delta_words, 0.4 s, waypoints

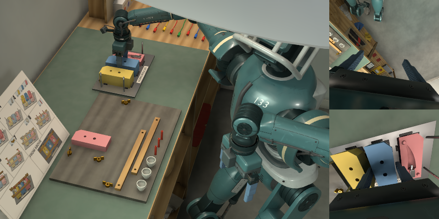R -131 1281 1736, 0 100 0, 25 0 97, 63. L 216 991 855, 0 100 0, 42 0 -91, 110. Base. Camera 1336, 2 66 75, 100 -4 0

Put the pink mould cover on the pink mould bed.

R up 14 L right 0 B500500500
